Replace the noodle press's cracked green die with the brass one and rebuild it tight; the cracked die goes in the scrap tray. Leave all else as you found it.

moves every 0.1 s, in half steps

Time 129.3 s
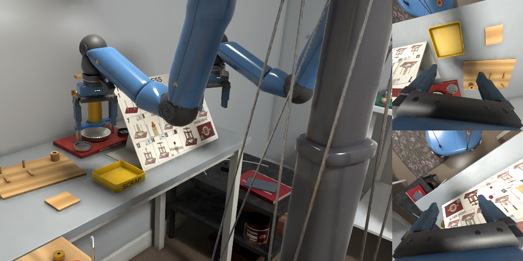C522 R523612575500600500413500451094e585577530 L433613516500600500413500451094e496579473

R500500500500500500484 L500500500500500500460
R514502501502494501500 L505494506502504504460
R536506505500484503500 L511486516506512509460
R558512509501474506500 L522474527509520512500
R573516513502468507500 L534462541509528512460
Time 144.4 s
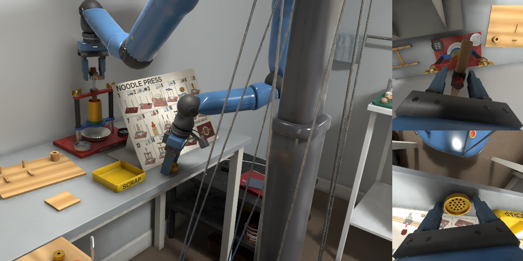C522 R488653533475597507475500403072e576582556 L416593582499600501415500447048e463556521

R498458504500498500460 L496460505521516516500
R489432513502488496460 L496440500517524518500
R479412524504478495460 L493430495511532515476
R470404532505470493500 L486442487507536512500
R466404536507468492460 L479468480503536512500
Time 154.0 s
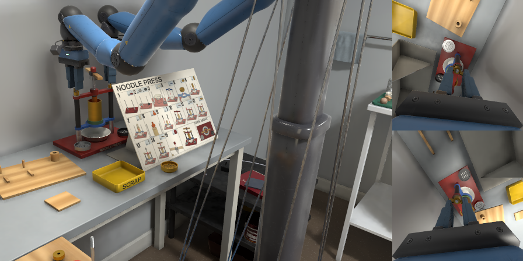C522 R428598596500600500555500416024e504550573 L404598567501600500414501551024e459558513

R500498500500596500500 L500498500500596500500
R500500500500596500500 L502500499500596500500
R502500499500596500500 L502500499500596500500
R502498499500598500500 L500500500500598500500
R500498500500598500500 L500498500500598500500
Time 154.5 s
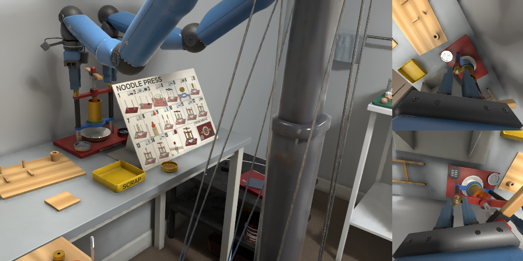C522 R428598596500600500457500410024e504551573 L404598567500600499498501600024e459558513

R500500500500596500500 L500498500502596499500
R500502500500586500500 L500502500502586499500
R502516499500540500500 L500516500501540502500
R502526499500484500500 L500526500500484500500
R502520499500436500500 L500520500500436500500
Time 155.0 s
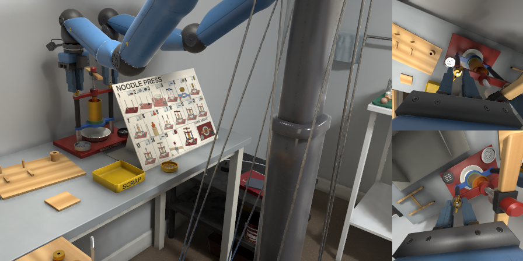C522 R428601596500600500420500440024e504551573 L404601567500600500545500589024e459559512

R500506500500404500500 L500506500500404500500
R500500500500392500500 L502500499500392500500
R500498500500390500500 L502500499500390500500
R500498500500390500500 L500500500500392500500
R499500498500392500500 L500498500500392500500
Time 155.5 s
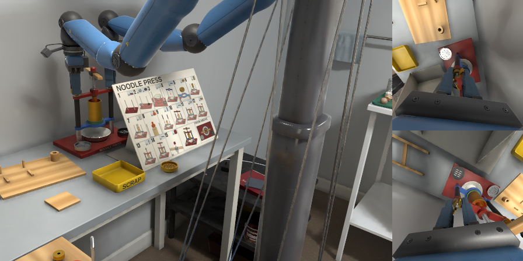C522 R428602596500600500506500400024e504551573 L404602567500600500451500587025e459559512

R497500499500392500500 L501498502500390500500
R499500498500390500500 L501498502500390500500
R500498500500390500500 L501498502500392500500
R502500499500392500500 L500500500500392500500
R502500499500392500500 L500500500500390500500
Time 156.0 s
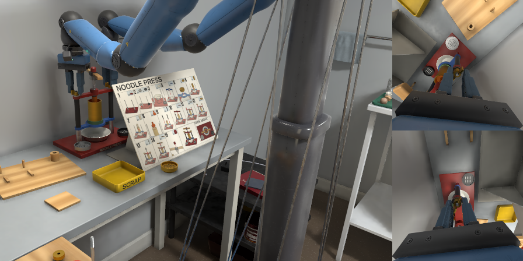C522 R428602596500600500584500446024e504551573 L404602567500600500401500512024e460559512

R501500497500390500500 L500500500500390500500
R499500498500390500500 L498498501500390500500
R500500500500390500500 L498498501500390500500
R500500500500392500500 L498500501500392500500
R500496500500402500500 L500496500500402500500
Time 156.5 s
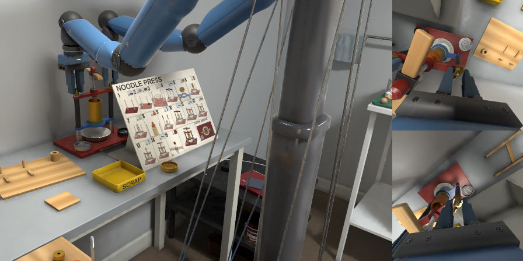C522 R428602596500600500584500554024e504551573 L404602567500600500449500414024e459559512

R500482500500454500500 L499482498500454500500
R500470500500514500500 L499470498500514500500
R500478500500564500500 L502478499500564500500
R502492499500596500500 L502494499500596500500
R502498499500606500500 L502500499500606500500
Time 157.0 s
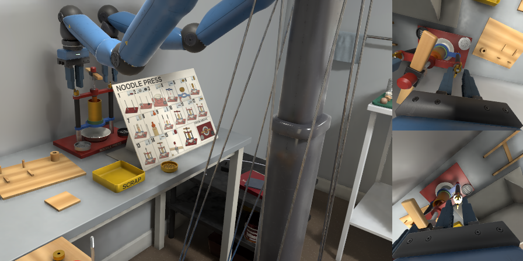C522 R428598596500600500594500535024e504551573 L404598567500600500432500427024e459559513

R500500500500608500500 L502500499500608500500
R500500500500610500500 L500500500500610500500
R500500500500610500500 L500500500500610500500
R500500500500608500500 L502500499500608500500
R500498500500608500500 L502498499500608500500
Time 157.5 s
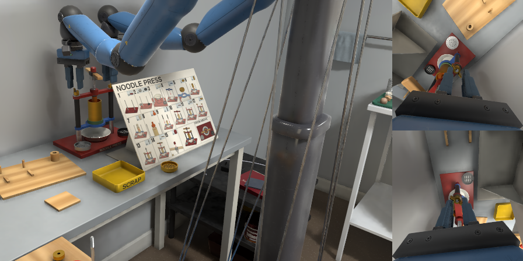C522 R428598596500600500584500445024e504551573 L404598567500600500401500512024e459559513

R502498499500608500500 L500498500500610500500
R502500499500610500500 L500500500500610500500
R500500500500610500500 L500500500500608500500
R500500500500610500500 L500500500500608500500
R500498500500608500500 L500498500500608500500
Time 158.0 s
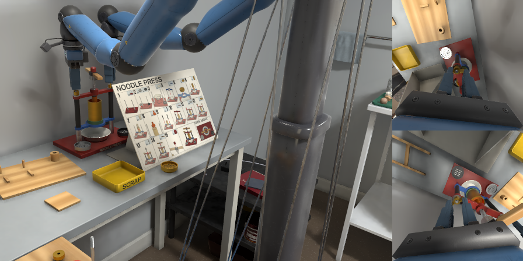C522 R428598596500600500494500400024e504551573 L404598567500600500460501592024e459558513

R502500499500608500500 L502498499500610500500
R500500500500608500500 L502498499500610500500
R500502500500598500500 L502502499500598500500
R500514500500548500500 L500516500500546500500
R502526499500486500500 L500528500500486500500
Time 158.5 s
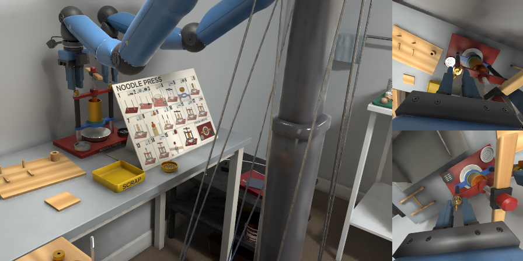C522 R427600596500600500416500446024e503550573 L404599567500600499551501586024e459559513

R502520499500436500500 L500520500501436502500
R500506500498404501500 L500506500501404502500
R500500500500392500500 L500500500500392500500
R500500500500390500500 L500498500500390500500
R499500498500392500500 L500498500500392500500
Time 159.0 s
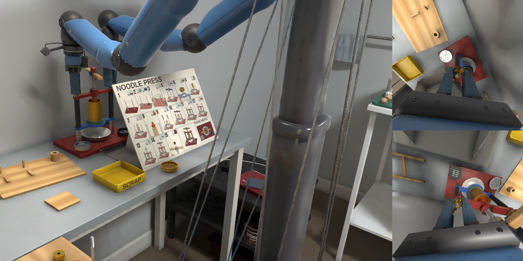C522 R428602596500600500485500401024e504551573 L404602567500600499469501595024e459559512

R499500498500392500500 L500500500500392500500
R500500500500390500500 L501500502500390500500
R500498500500390500500 L501500502500390500500
R500498500500390500500 L501500502500390500500
R499500498500390500500 L500500500501392502500
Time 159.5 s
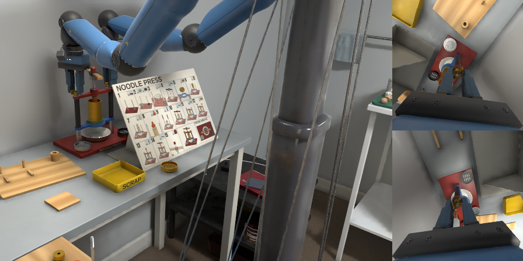C522 R428602596500600500578500437024e504551573 L404602567501600500402501521024e459559512

R499500498500390500500 L500498500501392502500
R501500497500392500500 L500498500500392500500
R502500499500392500500 L498498501500390500500
R502500499500392500500 L498500501500390500500
R500500500500392500500 L500500500500392500500
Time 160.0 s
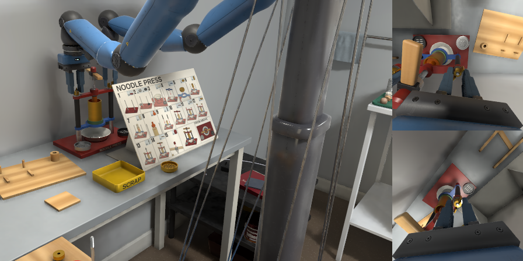C522 R428602596500600500593500536024e504551573 L404602567500600500432500426024e460559512

R500496500499400498500 L499496498500402500500
R500482500500452500500 L499482498500452500500
R500470500501508502500 L499470498500506500500
R502478499500518500500 L502478499500518500500
L503492498
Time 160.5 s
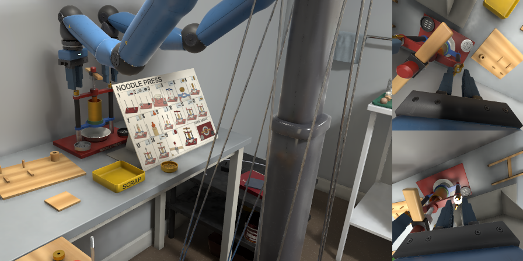C522 R428598596500600500575500566024e504551573 L404598567500600500462500408024e459558513

R500498500500502500500
hold
R500500500500508500500 L500500500500508500500
R500500500500546500500 L500500500500546500500
R502500499500588500500 L500500500500588500500
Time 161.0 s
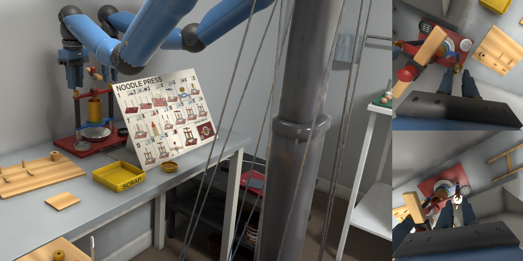C522 R428598596500600500585500553024e504551573 L404598567500600500448500415024e459559513

R502498499500606500500 L500500500500606500500
R500498500500608500500 L502498499500608500500
R500500500500608500500 L502498499500610500500
R500500500500608500500 L500500500500610500500
R500500500500610500500 L500500500500608500500
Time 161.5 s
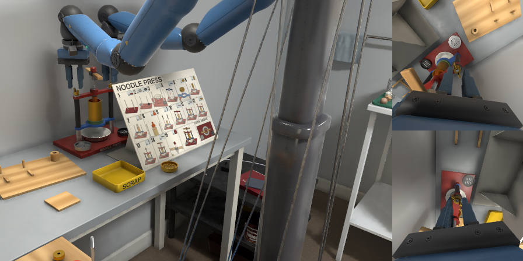C522 R428598596500600500593500464024e504551573 L404598567500600500400500491024e459559513

R500498500500610500500 L500498500500608500500
R502498499500608500500 L500498500500608500500
R502498499500610500500 L502500499500610500500
R500500500500608500500 L502500499500610500500
R500500500500608500500 L500500500500608500500
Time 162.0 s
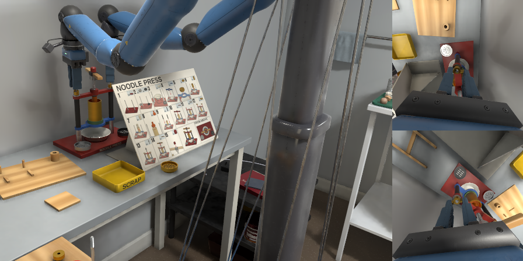C522 R428598596500600500505500400024e504551573 L404598567500600500451500587024e459559513

R500500500500610500500 L500500500500608500500
R502500499500610500500 L500498500500610500500
R500498500500608500500 L500498500500610500500
R500502500500598500500 L500502500500598500500
R500516500500546500500 L502516499500546500500
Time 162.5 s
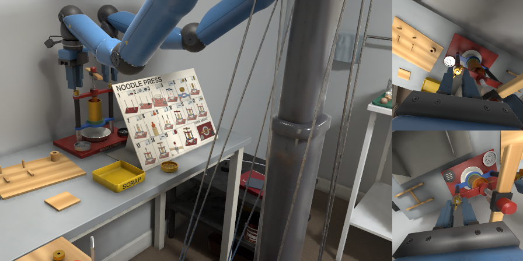C522 R428598596500600500418500443024e503550573 L404598567500600499548501588024e459558513

R502526499500486500500 L502526499500486500500
R502520499500436500500 L500520500500436500500
R500506500500404500500 L500506500500404500500
R500500500500392500500 L500500500501392502500
R500498500500392500500 L500498500500390500500
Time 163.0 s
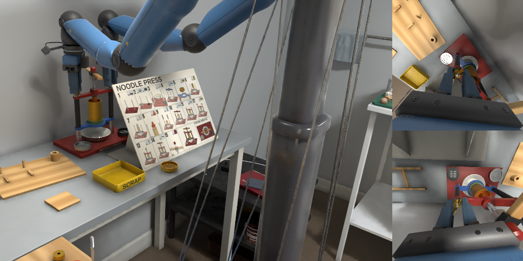C522 R428602596500600500465500406024e504551573 L404602567500600500490500600025e459559512

R499498498500392500500 L500500500500392500500
R499498498500390500500 L500500500500392500500
R499500498500390500500 L501498502500390500500
R500500500500390500500 L501498502500390500500
R500500500500390500500 L501498502500390500500
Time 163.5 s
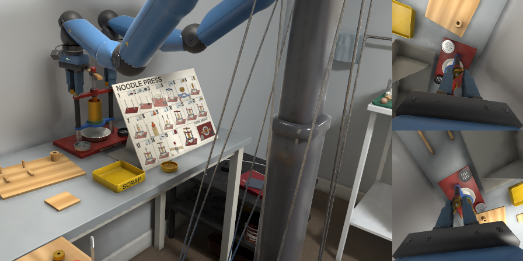C522 R428602596500600501563500423024e504551573 L404602567500600500409501541024e459559512

R500500500500390500500 L500500500500390500500
R499500498499392498500 L500500500500392500500
R501500497499392498500 L500500500500392500500
R502500499500390500500 L498500501500390500500
R502500499500390500500 L498500501500390500500
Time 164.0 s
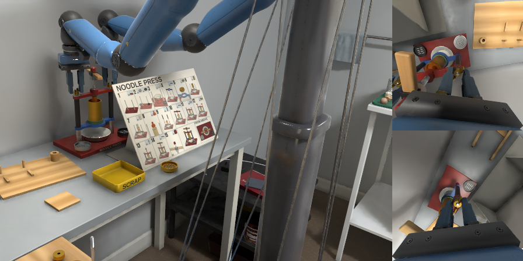C522 R428602596500600500600500505024e504551573 L404602567501600500413501451024e459559512

R502500499500390500500 L499498498500390500500
R502496499500402500500 L501496497500402500500
R500482500500454500500 L499482498500454500500
R500470500500514500500 L499470498500514500500
R500476500500564500500 L502476499500564500500
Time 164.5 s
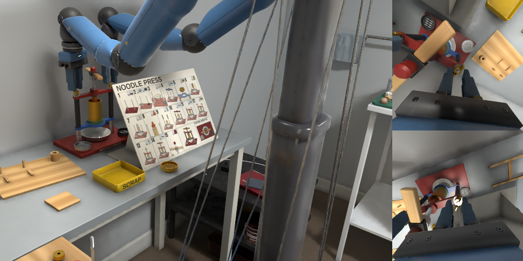C522 R427599596500600500575500566024e504551573 L403599567500600500462501407024e459559512

R502492499500596500500 L503492498500596500500
R500498500500608500500 L502500499500608500500
R500500500500610500500 L500502500500608500500
R500500500500608500500 L500500500500608500500
R500500500500608500500 L500498500500610500500
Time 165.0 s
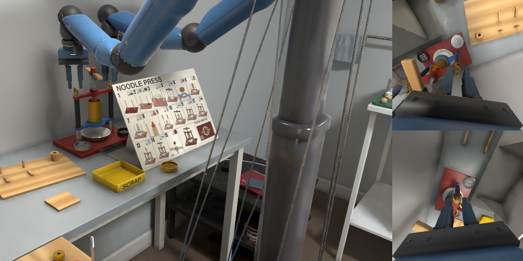C522 R428598596500600500597500474024e504551573 L404598567501600500402501480024e459558513

R502500499500610500500 L500498500500610500500
R502498499500610500500 L502500499500610500500
R500498500500608500500 L502500499501608502500
R500500500500608500500 L500498500500608500500
R500500500500610500500 L500498500500610500500
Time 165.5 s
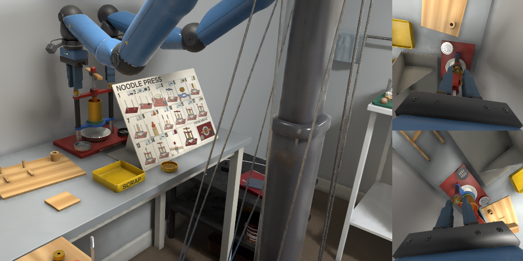C522 R428598596500600500526500403024e503550573 L404598567500600500434501575024e459558513

R500500500500610500500 L500500500500610500500
R500498500500608500500 L500500500500608500500
R502498499500608500500 L500498500500608500500
R502498499500610500500 L502498499500608500500
R502502499500600500500 L502502499500598500500
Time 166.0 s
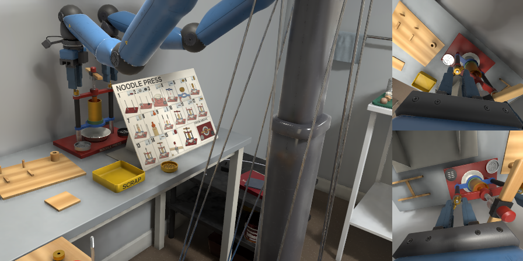C522 R428598596500600500429500429024e503550573 L404598567500600499532501595024e459558513

R500516500500546500500 L500516500500546500500
R500528500500484500500 L500528500500486500500
R500520500500436500500 L500520500500436500500
R500506500500406500500 L502506499500406500500
R500500500500392500500 L500500500501394502500
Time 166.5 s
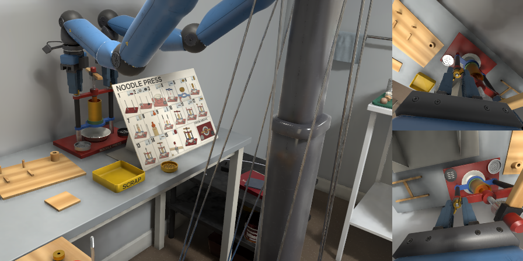C522 R428602596501600500446500416024e504551573 L404602567500600499511501599024e459559512

R500500500500390500500 L500500500500390500500
R499500498500392500500 L500500500500390500500
R499500498500392500500 L500500500500392500500
R499500498500390500500 L501500502500392500500
R500500500500390500500 L501500502500390500500
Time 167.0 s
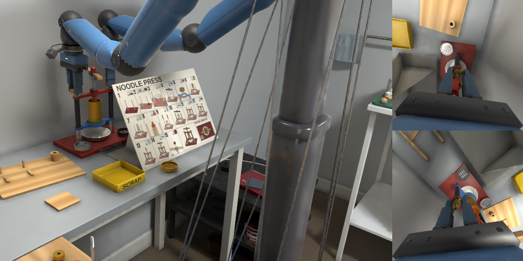C522 R428602596500600501546500411024e504551573 L404602567500600500420501560024e459559512

R500500500500390500500 L501498502500390500500
R500498500500390500500 L500498500500390500500
R499498498499390498500 L500498500500390500500
R501500497499392498500 L500500500500392500500
R502500499500392500500 L498500501501392502500
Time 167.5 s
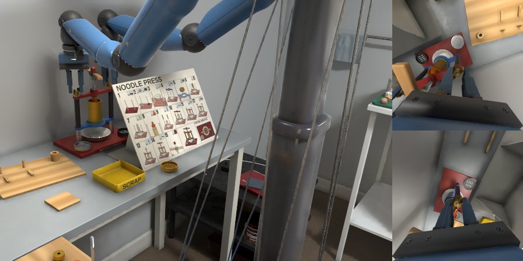C522 R427602596500600500600500495024e504551573 L404602567501600500408501460024e459559512

R502500499500390500500 L500500500500390500500
R502500499500390500500 L500498500500390500500
R500498500500402500500 L497496499500402500500
R500484500500454500500 L497482499500454500500
R500470500500508500500 L499470498500506500500
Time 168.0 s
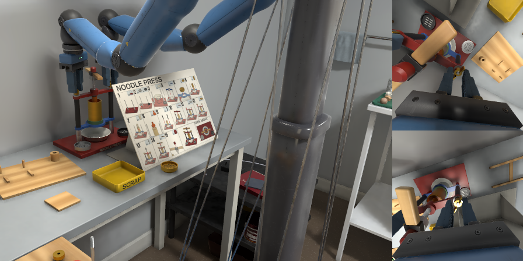C522 R428601596500600500570500571024e504551573 L404600567500600500468500405024e459559512

R500476500500518500500 L502478499500518500500
hold
hold
hold
R500500500500548500500 L500500500500546500500
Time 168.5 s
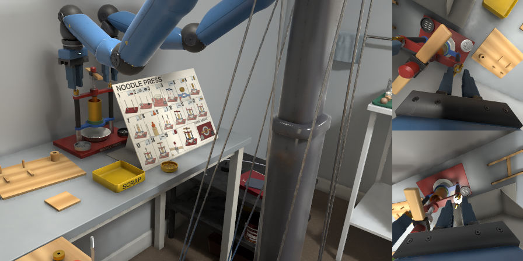C522 R428598596500600500576500565024e504551573 L404598567500600500461500408024e459559513

R500498500500594500500 L502500499500594500500
R502498499500608500500 L502500499500608500500
R502500499500608500500 L502500499500608500500
R500500500500608500500 L500498500500608500500
R500498500500608500500 L500498500500610500500
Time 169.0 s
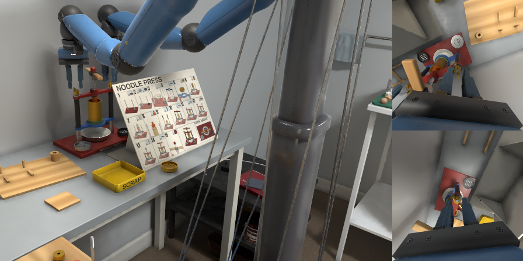C522 R428598596500600500596500474024e503550573 L404598567500600500402500481024e459558513

R500498500500608500500 L500500500500610500500
R500500500500610500500 L500500500500608500500
R500500500500610500500 L500498500500608500500
R502500499500608500500 L502498499500610500500
R502498499500608500500 L502500499500608500500
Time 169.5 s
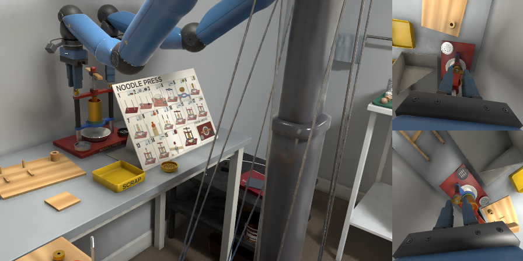C522 R428598596500600500526500403024e503550573 L404598567501600500434501575024e459558513

R502498499500610500500 L500500500500608500500
R500500500500610500500 L500500500500610500500
R500500500500608500500 L500498500500610500500
R500500500500608500500 L500498500500608500500
R500502500500598500500 L500502500502598499500
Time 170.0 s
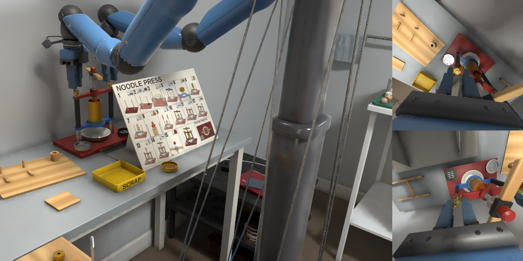C522 R428598596500600500430500429024e503550573 L404598567500600499532501595024e459558513

R502514499500546500500 L502516499502546499500
R502526499500486500500 L502526499500484500500
R500520500500436500500 L500520500500436500500
R500506500500404500500 L500506500500406500500
R500500500500392500500 L500500500500392500500
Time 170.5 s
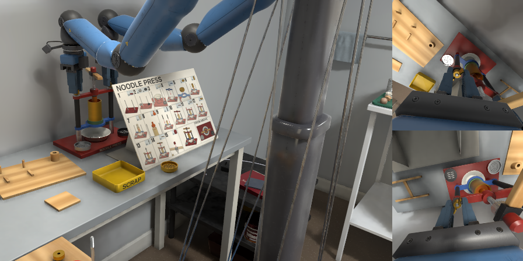C522 R428602596500600500438500422024e504551573 L404602567501600500521500598024e459559512

R500500500500392500500 L502500499500390500500
R499500498500392500500 L502500499500392500500
R499500498500390500500 L500500500498392501500
R499500498500390500500 L501500502500390500500
R500500500500390500500 L501498502500390500500
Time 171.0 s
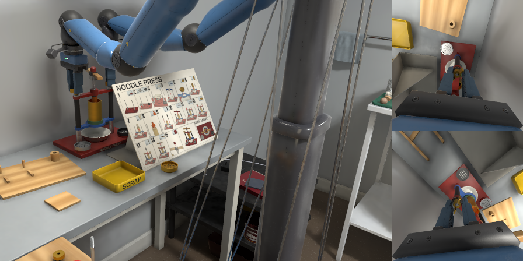C522 R428602596500600500546500411024e504551573 L404602567500600500420500559024e459559512

R500500500500390500500 L500498500500390500500
R499500498500392500500 L498498501500392500500
R499498498500392500500 L498498501500392500500
R502498499500390500500 L500500500500390500500
R502500499500390500500 L500500500500390500500
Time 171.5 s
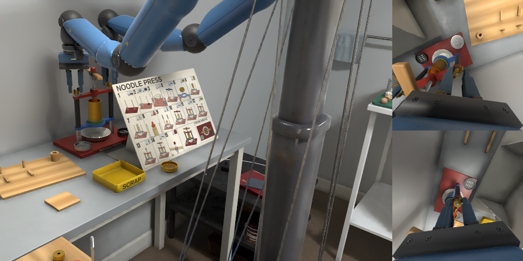C522 R428602596500600501600500495024e504551573 L404602567500600500408500460024e459559512

R502500499499392498500 L500500500500390500500
R502500499499392498500 L500498500500390500500
R500496500500400500500 L500496500500402500500
R500484500500452500500 L499482498500454500500
R500470500500514500500 L499470498500514500500
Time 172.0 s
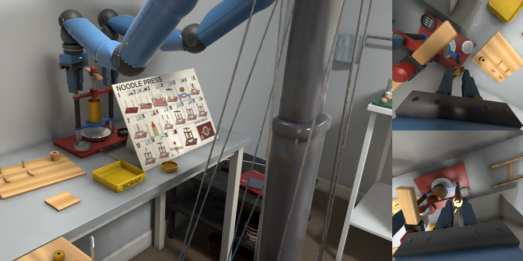C522 R428600596500600500570500571024e504551573 L404600567500600500468500405024e459559512

R500476500500564500500 L500478500500564500500
R502492499500596500500 L502492499500596500500
R500498500500608500500 L502500499500608500500
R500500500500610500500 L500500500500608500500
R500500500500610500500 L500500500500608500500
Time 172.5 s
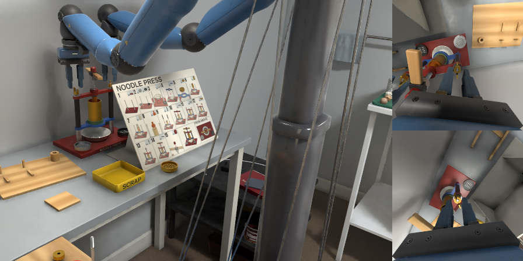C522 R428597596500600500600500494024e503550573 L404597567500600500408500461024e459558513

R500500500500608500500 L500500500500610500500
R500498500500608500500 L502500499500610500500
R502498499500610500500 L502498499500608500500
R502500499500610500500 L502498499500608500500
R502500499500608500500 L500500500500610500500
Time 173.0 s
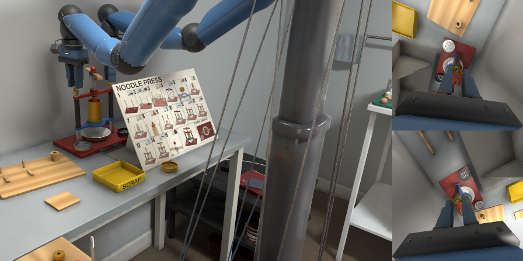C522 R428597596500600500545500411024e504551573 L404597567501600500420501560024e459558513

R500500500500608500500 L500500500500610500500
R500500500500608500500 L500500500500608500500
R500500500500608500500 L500498500500608500500
R500498500500610500500 L500498500500610500500
R502498499500610500500 L500498500502610499500
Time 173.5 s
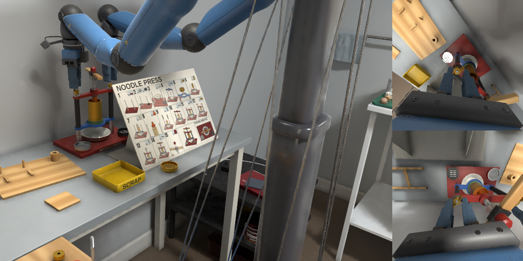C522 R428598596500600500455500411024e503550573 L404597567500600499501501600024e459558513

R502502499500598500500 L500502500502598499500
R500516500500546500500 L502516499500546500500
R500526500500486500500 L502528499500484500500
R500520500500436500500 L500520500500436500500
R500506500500404500500 L500506500500406500500
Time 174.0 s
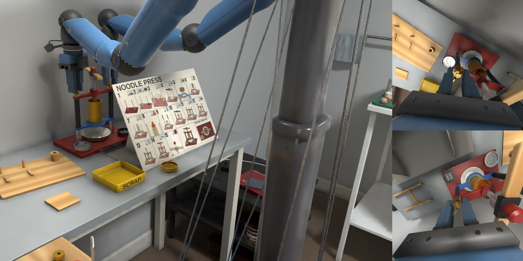C522 R428601596500600500424500435024e504551573 L404601567500600500539500592024e459559512

R500500500500392500500 L500500500501392502500
R500498500500392500500 L502500499500390500500
R499498498500392500500 L502500499500390500500
R499498498500390500500 L500500500500392500500
R499500498500390500500 L501500502500392500500
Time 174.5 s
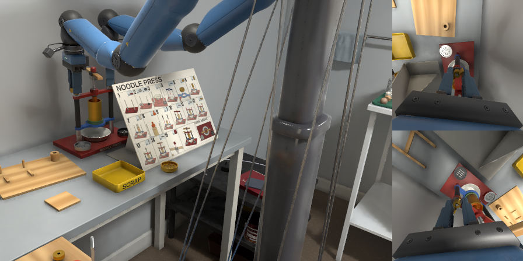C522 R428602596500600500526500404024e504551573 L404602567500600500434500575024e460559512

R500500500500392500500 L501498502500392500500
R500500500500390500500 L501498502500390500500
R500500500500390500500 L498498501500390500500
R499500498500390500500 L500500500500390500500
R501500497500392500500 L500500500500390500500
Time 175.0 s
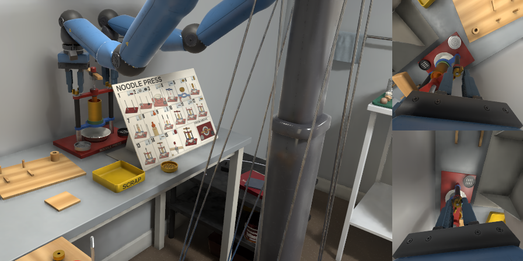C522 R428602596500600501593500464024e504551573 L404602567500600500400500491024e459559512

R502498499500392500500 L500500500500392500500
R502498499499390498500 L498498501500392500500
R500500500500390500500 L500498500500390500500
R500496500500400500500 L499496498500400500500
R500482500500454500500 L499484498500454500500
